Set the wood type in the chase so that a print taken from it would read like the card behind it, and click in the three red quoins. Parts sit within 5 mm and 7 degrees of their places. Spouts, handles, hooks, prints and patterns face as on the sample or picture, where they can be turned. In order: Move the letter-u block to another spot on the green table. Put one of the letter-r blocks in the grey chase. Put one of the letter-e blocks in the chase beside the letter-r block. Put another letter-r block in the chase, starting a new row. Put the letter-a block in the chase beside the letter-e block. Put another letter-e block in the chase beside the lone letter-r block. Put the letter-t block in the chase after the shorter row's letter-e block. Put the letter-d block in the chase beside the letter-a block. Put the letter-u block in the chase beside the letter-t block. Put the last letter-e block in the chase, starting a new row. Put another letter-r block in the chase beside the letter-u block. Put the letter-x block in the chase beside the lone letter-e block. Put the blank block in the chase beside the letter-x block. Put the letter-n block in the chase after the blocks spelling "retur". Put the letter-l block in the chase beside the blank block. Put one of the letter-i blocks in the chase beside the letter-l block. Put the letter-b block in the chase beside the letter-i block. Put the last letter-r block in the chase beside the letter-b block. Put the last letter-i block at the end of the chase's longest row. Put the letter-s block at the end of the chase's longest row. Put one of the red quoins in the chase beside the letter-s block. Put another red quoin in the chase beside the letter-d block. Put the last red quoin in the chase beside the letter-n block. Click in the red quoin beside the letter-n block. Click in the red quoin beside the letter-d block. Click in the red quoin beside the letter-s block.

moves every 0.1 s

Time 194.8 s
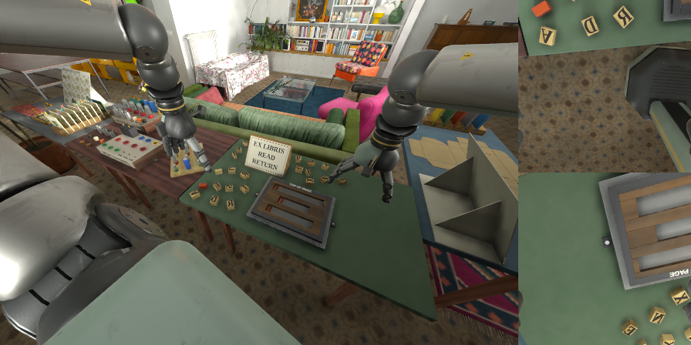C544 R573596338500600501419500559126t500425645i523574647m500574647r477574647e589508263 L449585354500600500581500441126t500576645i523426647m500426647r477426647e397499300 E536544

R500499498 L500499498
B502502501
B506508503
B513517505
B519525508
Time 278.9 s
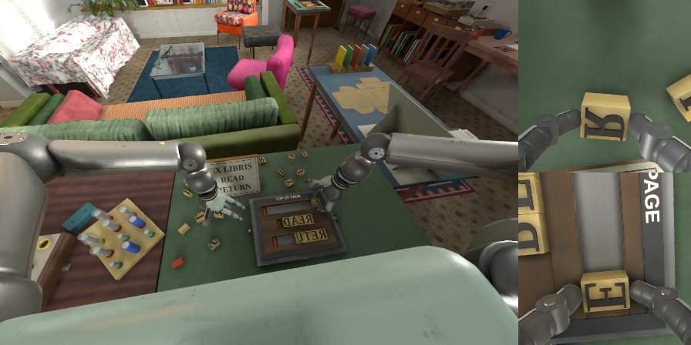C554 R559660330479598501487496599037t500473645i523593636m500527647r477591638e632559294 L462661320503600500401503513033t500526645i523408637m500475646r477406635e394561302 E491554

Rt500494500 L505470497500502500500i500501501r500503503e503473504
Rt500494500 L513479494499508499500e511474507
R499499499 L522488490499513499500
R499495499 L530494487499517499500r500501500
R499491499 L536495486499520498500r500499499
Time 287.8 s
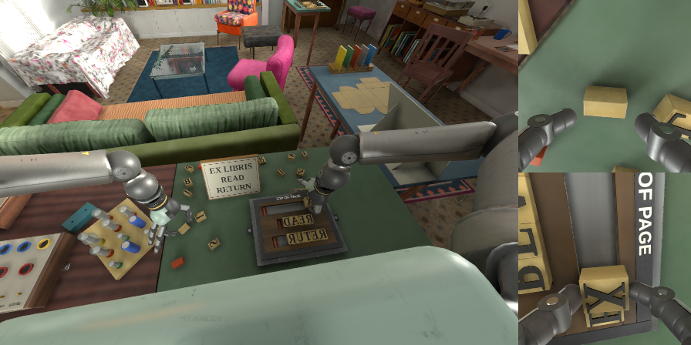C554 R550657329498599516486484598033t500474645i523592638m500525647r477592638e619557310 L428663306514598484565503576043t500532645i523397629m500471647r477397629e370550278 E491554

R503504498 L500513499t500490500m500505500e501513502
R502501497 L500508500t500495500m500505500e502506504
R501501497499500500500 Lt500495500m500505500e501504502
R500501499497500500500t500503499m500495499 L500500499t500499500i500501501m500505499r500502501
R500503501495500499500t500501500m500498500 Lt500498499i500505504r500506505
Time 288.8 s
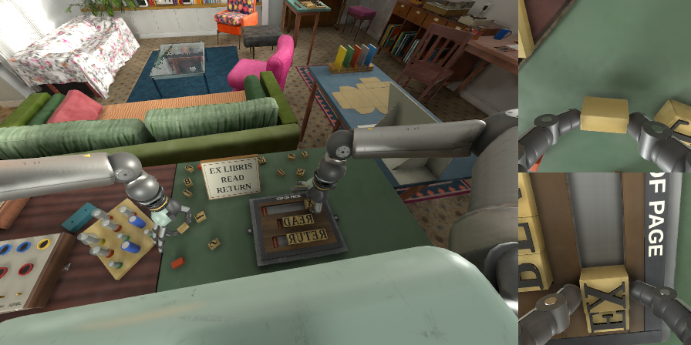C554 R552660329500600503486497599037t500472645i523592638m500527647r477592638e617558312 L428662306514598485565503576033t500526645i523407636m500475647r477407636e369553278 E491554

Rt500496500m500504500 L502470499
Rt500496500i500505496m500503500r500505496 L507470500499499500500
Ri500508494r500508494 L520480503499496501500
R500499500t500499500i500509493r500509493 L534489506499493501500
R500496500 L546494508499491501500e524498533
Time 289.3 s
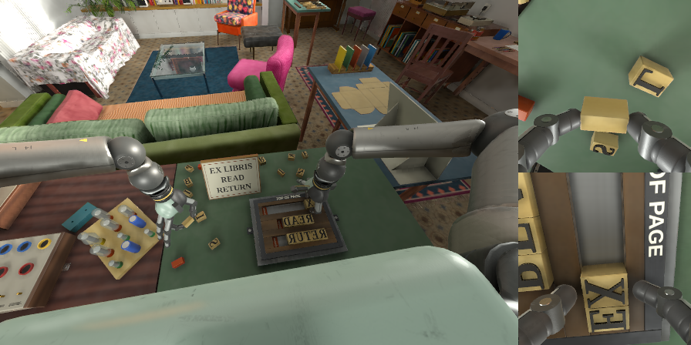C554 R551659330500600503486497599044t500468645i523599632m500530647r477599632e617558312 L439652308514598485559504581033t500526645i523409637m500475647r477409637e372548281 E491554

R501491500i500504497r500504497 L553495509498489501500e531499538
R501489501 L557495509498488501500e535504538
R500489504500502501500t500499500i500501499m500501500r500501499 L557495509499488501500e540504536
R500491514500506502500t500498500m500502500 L555496509499488500500
R499493525500510503500 L556497510499488500500
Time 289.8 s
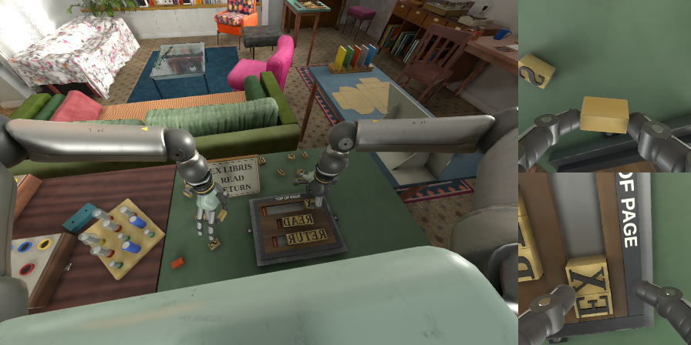C554 R551655333498600504490496599045t500468645i523602630m500531647r477602630e617556311 L467650313516598485541507591033t500526645i523409637m500475647r477409637e391550301 E491554

R499495531500513504500 L556499510498488500500
R499495536500514505500 L557499510498488500500
R499497537500515506500 L556499509499488500500
R498499536501515506500e495500505 L554499509499488500500e547506518
R498500536502515505500 L555501509499488500500e550507515
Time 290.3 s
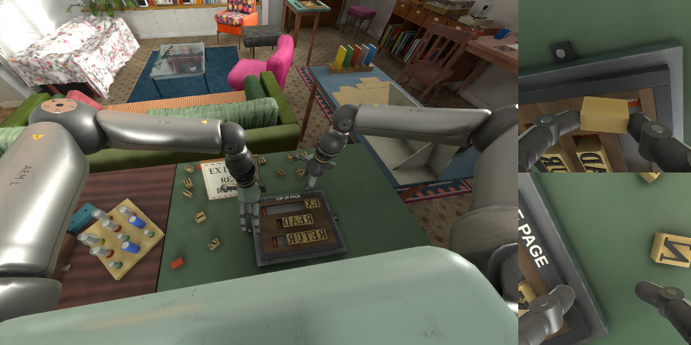C554 R551654352489599505518497598047t500467645i523602629m500532647r477602629e616555312 L498650318518597486519511598033t500526645i523409637m500475647r477409637e417554313 E491554

R498501536502514505500 L554502509499489500500e549510510
R498505535502514505500 L554503510499489500500e551510507
R498509532502513504500 L555504510499488500500e552508503
R499512522502509503500 L554504509499488499500
R499510513502506502500 L552503508499489499500
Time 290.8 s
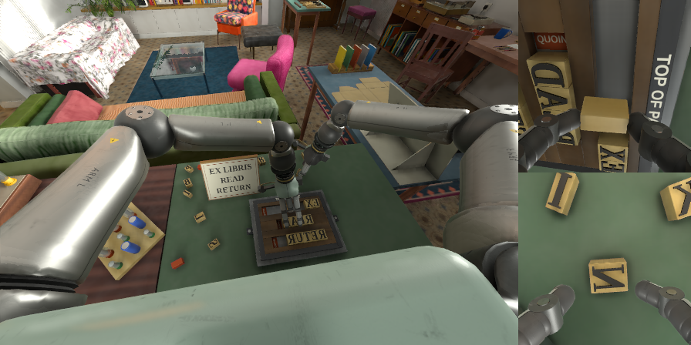C554 R550659371483598511542497591047t500467645i523602629m500532647r477602629e612558315 L532653324521597487495514599033t500526645i523409637m500475647r477409637e446559316 E491554

R499506504 L541503506500491500500
R499501500 L529502504500493500500
L515501502
R498499499500500500500 L504500500
L499500500501500499500
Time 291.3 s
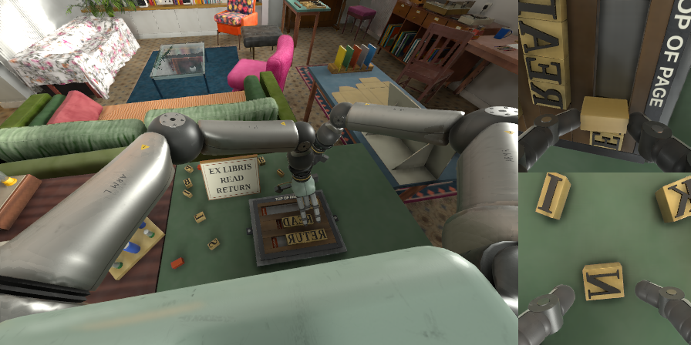C554 R550660372483598512543497590047t500467645i523602629m500532647r477602629e611560316 L544654327522597488487515598033t500526645i523409637m500475647r477409637e460562314 E491554

hold
R500499498
hold
hold
hold
hold
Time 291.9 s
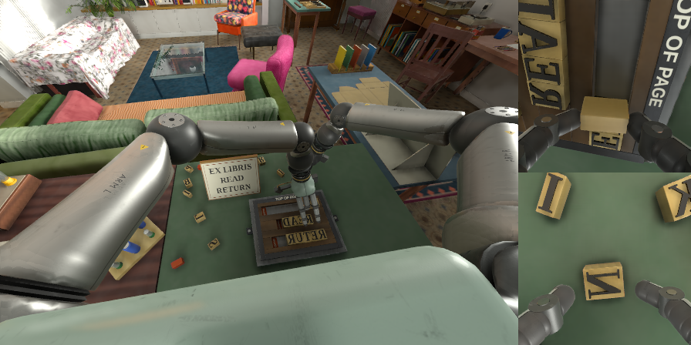C554 R550660372483598512543497590047t500467645i523602629m500532647r477602629e611560316 L544654327522597489487515598033t500526645i523409637m500475647r477409637e459562314 E491554

R498498499 L498499499
hold
hold
hold
R500502498 L499504499
R500505499500499500500t500502500m500498500 L500509499501499500500
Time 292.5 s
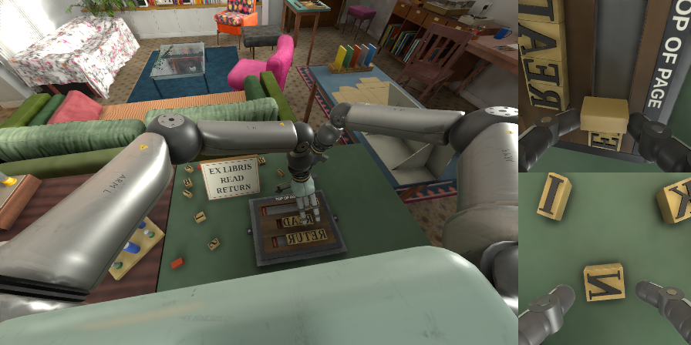C554 R549660372483598512543497590047t500467645i523602629m500532647r477602629e611560316 L543655327522597489487515598033t500526645i523409637m500475647r477409637e459562314 E491554

R500511499t500506500m500494500 L502510499
R499516499 L504507500
R499513499t500506500m500494500 L502504501
R499507499t500506500m500494500 L500502501
Rt500503499m500496499 L499501500501500500500
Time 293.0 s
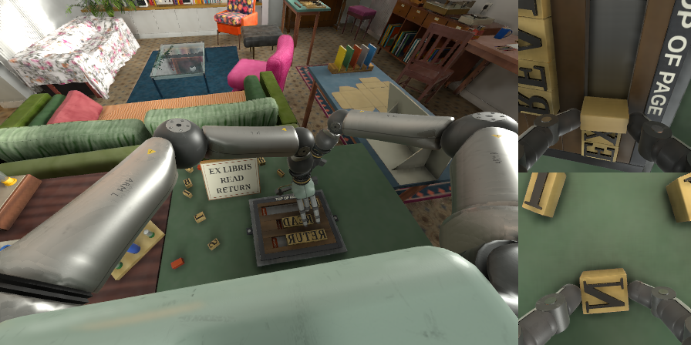C554 R550667372482598511542497591034t500473645i523602629m500525647r477602629e609563316 L545658327522597489486514598033t500526645i523409637m500475647r477409637e461564313 E491554

Rt500503499i500496503m500495498r500496503 L499501499503500501500t500497499m500504499r500501501
Rt500504499i500494505m500493498r500494505 L499503498505500501500t500499500m500501500r500500501
Ri500494505r500494505 L500504497507500501500t500501500m500501500r500500499
Ri500495504m500494499r500495504 L500503496507500501500m500499500r500500499
R499496499i500494504r500494504 L500502496505500501500t500502500r500500499
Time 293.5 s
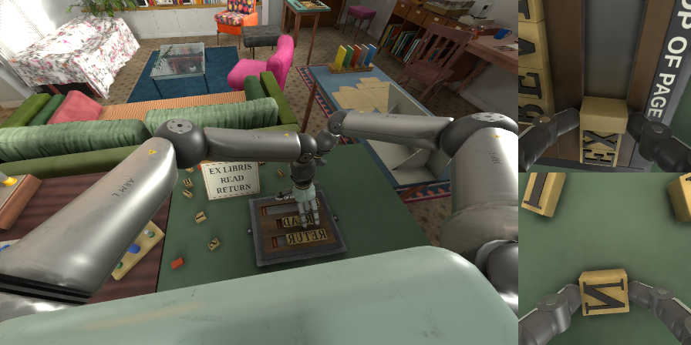C554 R550667372482598512542497591033t500474645i523596635m500524646r477596635e610563316 L545660327521598499486504599035t500526645i523409637m500474647r477409638e461564313 E491554

R499486499 L500501497503500500500t500502500m500499500
R500476499 Lt500504500m500497499
R500470498 Lt500506501m500497500
R500470498 Lt500506501
R499479499 Lt500506500
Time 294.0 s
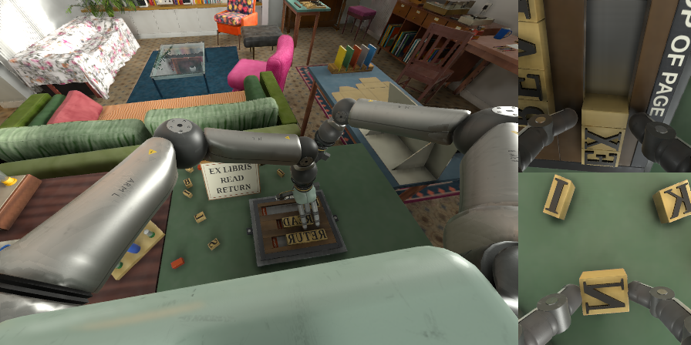C554 R550656372482598512542497591033t500474645i523592637m500524647r477592637e612558315 L545660327521598502486501599040t500528644i523409637m500471647r477409637e461564313 E491554

R499491499 L499500500t500506500
L499496500
R499499499500498500500 L499491499
R497499495500493500500e498497502 L496488498500501500500t500500501i500496498r500496498
R495498489501487500500e499495502 L490487498500503500500t500500501i500493495m500498500r500494497
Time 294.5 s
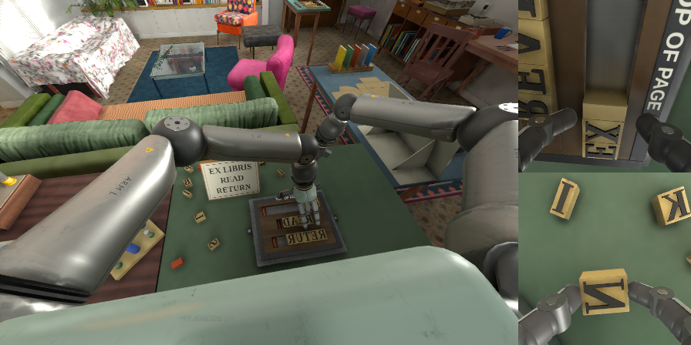C554 R549653371482598511538497592033t500474645i523592637m500524647r477592637e612557315 L544657326520598501486502599046t500534645i523407637m500470647r477408636e460562314 E491554

R492497481501477499500 L475489497500508500500i500492494r500494496
R490497474501467499500 L459493495500513500500i500494495r500494495
R488497470501461500500 L444495494500517500500i500495496r500496496
R488495470501459501500 L437494493499520500500
R488495469501459501500e496492503 L436494493499521500500e445485499
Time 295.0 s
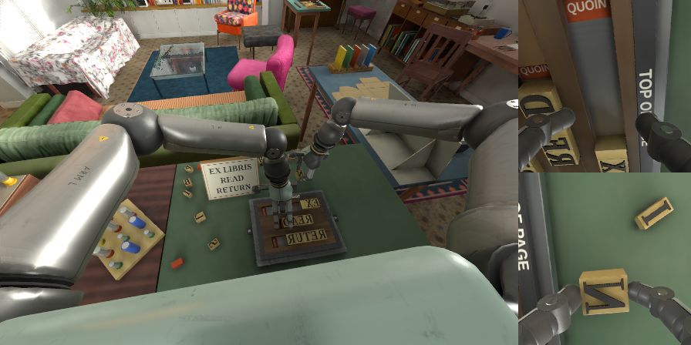C554 R544652358479598500477495597033t500474645i523592637m500524647r477592637e613555314 L521654325520598496512502599048t500534645i523398630m500469647r477403634e438557316 E491554

R488496469501459500500 L437496493499521500500e449485494
R488496469501459500500 L436497493499521500500e449484492
R487496470501459501500 L436498493500520500500
R487497470500459501500 L436500493500520500500
R487498470500459501500 L437501493499520500500
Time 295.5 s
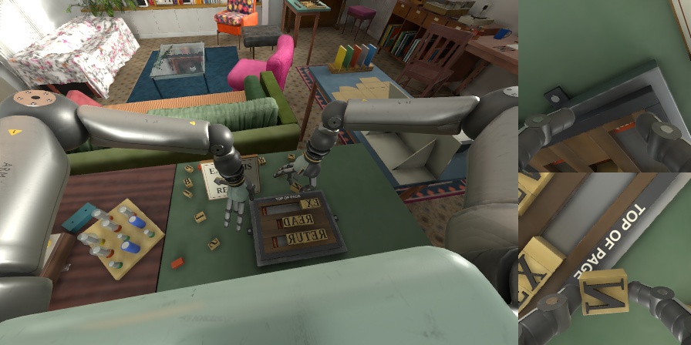C554 R538650341483598487415492553033t500474645i523592637m500524647r477592637e609550317 L486652321517598488549502587048t500534645i523398629m500469647r477403634e410549310 E491554

R487499469500458501500 L436502493500521500500
R488499469500459501500e480494513 L436503493500521500500
R488499469500459501500e477491514 L436506493500520501500
R487499469500459501500e474492515 L440508493500519501500
R487500469499459501500e473496515 L451510494500516500500
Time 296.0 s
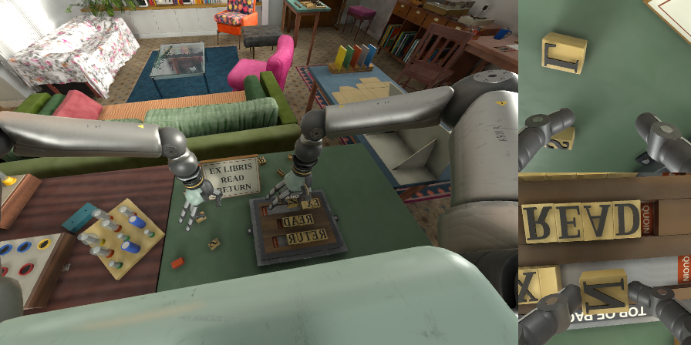C554 R531650325496598478403491476033t500474645i523592637m500524647r477592637e599547324 L452656318511598482578503562048t500534645i523398629m500469647r477403634e390545299 E491554

R488502469499460501500e469497514 L465512496500512500500
R488503469499459501500e466498514 L481510497500507501500
R488502470499459501500e462498513 L494504500
R489503469499459501500e461500512
R488503469498460501500e457500510
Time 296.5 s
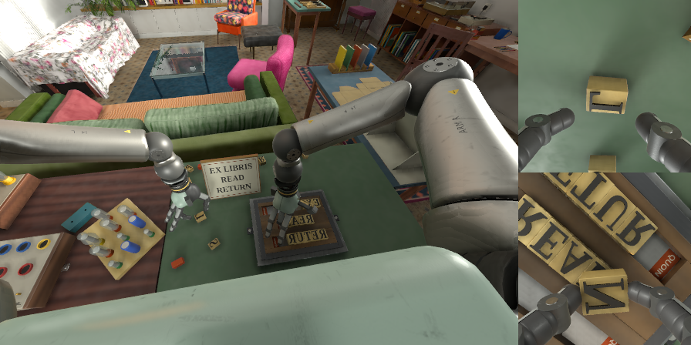C554 R525651308512597480449488415033t500474645i523592637m500524647r477592637e580545331 L442659317508598481585503553048t500534645i523398629m500469647r477402634e386545296 E491554

R488503469498460501500e455501508
R489503470499461501500e454502505
R491503476499469500500e458496503
R494503482499478500500e463490499
R497501490500488500500e478490499
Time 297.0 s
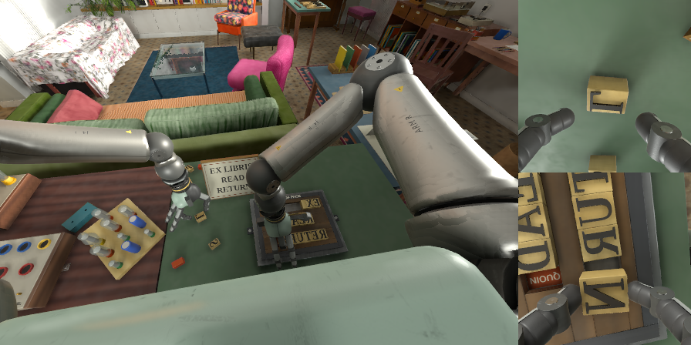C554 R519653294522597488510486401033t500474645i523592637m500524647r477592637e556544334 L442659317508598481585503553048t500534645i523398629m500469647r477402634e386545296 E491554

Re492497499 L501499499
R501500499
hold
hold
hold
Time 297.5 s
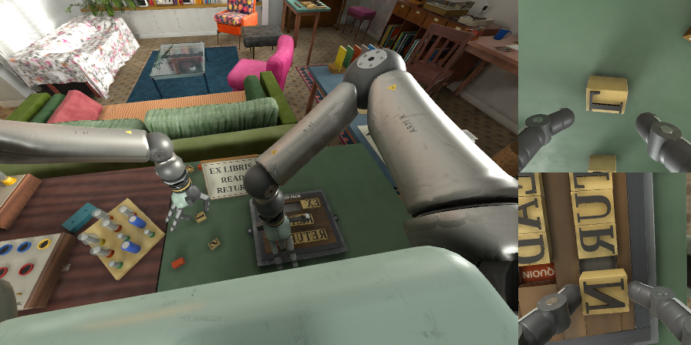C554 R519654293522597489513486402033t500474645i523592637m500524647r477592637e554543334 L442659317508598481585503553048t500534645i523398629m500469647r477402634e386545296 E491554

hold
hold
R502500500 L502499499
hold
R502500499 L502499499
R501500499500499500500
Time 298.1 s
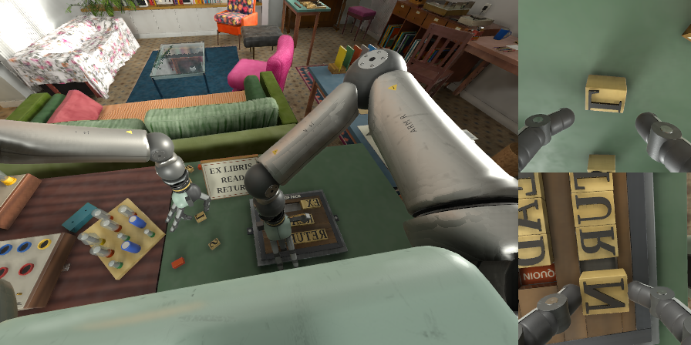C554 R519654294522597489513486402033t500474645i523592637m500524647r477592637e554543334 L442659317508598481585503553048t500534645i523398629m500469647r477402634e386545296 E491554

hold
hold
R502505499 L501502499
R503510499 L500506499t500497500m500502500
R504509500 L500512499t500494500m500505500
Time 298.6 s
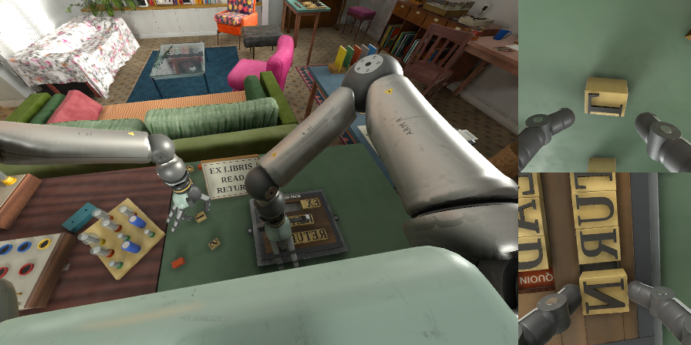C554 R520656294523597490514486402033t500474645i523592637m500524647r477592637e554545334 L442661317508598481585503553047t500533645i523398629m500469647r477402634e387546296 E491554

R505507500 L500516499m500505500
R504504500 L500514499t500494500m500505500
R502502501500500501500 L501508500t500494500m500505500
R501501501501500501500 Lt500497500m500502500
R501502499502500500500t500503499m500496499 L501500499t500496499i500501501m500506499r500496497
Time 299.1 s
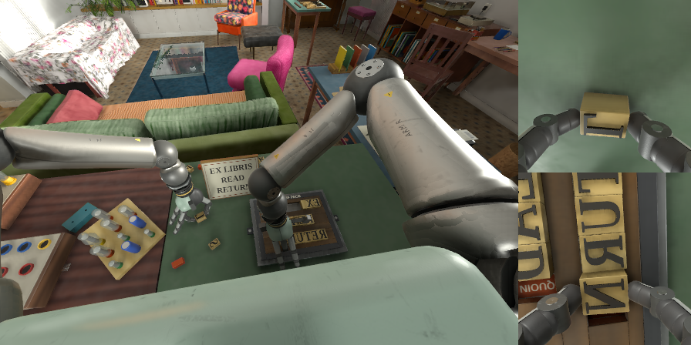C554 R521659294522597490514487402033t500474645i523592637m500524647r477592637e556547334 L442667317508598481585503553034t500526646i523398629m500474647r477402634e388550297 E491554

R501503498505500500500t500501500m500498500 Li500503503r500498499
R501504497508500501500t500499500m500501500 Lt500496498i500505504m500507498r500501500
R502503497507500502500 Lt500496499
R502502497505500501500t500498500 L501496499i500503503r500501501
Rt500498500m500501500 L501486499i500505504r500499499e499489499
